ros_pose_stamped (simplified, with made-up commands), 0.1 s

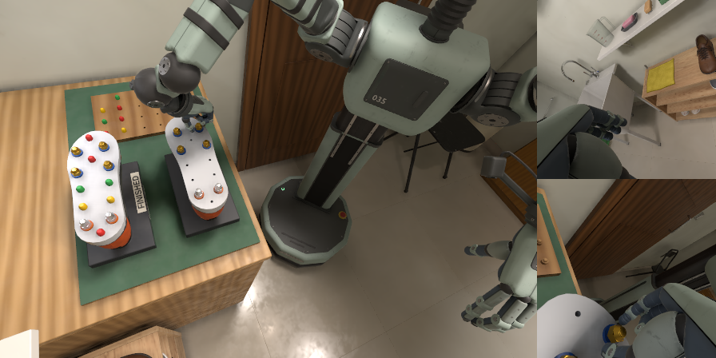R 342 -438 191, 1 0 -100, -93 36 -1, 14, tips 12 21 104, 13 59 105, 5 37 61, -8 34 54. L 546 135 379, 0 0 -100, -100 0 0, 81, tips 13 10 103, 18 -89 104, 3 -89 105, -11 -90 102. Base. Camera 750 -158 737, -53 -8 -84, -38 91 15
right_pose: {position: {x: 0.3419, y: -0.4378, z: 0.1915}, orientation: {x: -0.568, y: 0.823, z: -0.002, w: 0.003}}
right_gripper: {position: 0.0145}
right_thumb: {thumb_x: 0.0122, thumb_y: 0.0209, thumb_z: 0.1041}
right_index: {index_x: 0.0128, index_y: 0.0592, index_z: 0.1050}
right_middle: {middle_x: 0.0054, middle_y: 0.0367, middle_z: 0.0606}
right_ring: {ring_x: -0.0081, ring_y: 0.0339, ring_z: 0.0543}
left_pose: {position: {x: 0.5460, y: 0.1348, z: 0.3795}, orientation: {x: 0.707, y: -0.707, z: -0.001, w: 0.000}}
left_gripper: {position: 0.0806}
left_thumb: {thumb_x: 0.0126, thumb_y: 0.0103, thumb_z: 0.1033}
left_index: {index_x: 0.0178, index_y: -0.0890, index_z: 0.1043}
left_middle: {middle_x: 0.0033, middle_y: -0.0895, middle_z: 0.1053}
left_ring: {ring_x: -0.0106, ring_y: -0.0901, ring_z: 0.1021}
base: {forward: 0.0000, left: 0.0000, turn_left: 0.000}

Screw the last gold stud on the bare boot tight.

right_pose: {position: {x: 0.3419, y: -0.4359, z: 0.1918}, orientation: {x: -0.742, y: 0.671, z: -0.003, w: 0.003}}
right_gripper: {position: 0.0148}
right_thumb: {thumb_x: 0.0122, thumb_y: 0.0206, thumb_z: 0.1042}
right_index: {index_x: 0.0128, index_y: 0.0588, index_z: 0.1050}
right_middle: {middle_x: 0.0054, middle_y: 0.0366, middle_z: 0.0622}
right_ring: {ring_x: -0.0082, ring_y: 0.0341, ring_z: 0.0551}
left_pose: {position: {x: 0.5464, y: 0.1360, z: 0.3791}, orientation: {x: 0.707, y: -0.707, z: 0.000, w: 0.000}}
base: {forward: 0.0000, left: 0.0001, turn_left: 0.000}
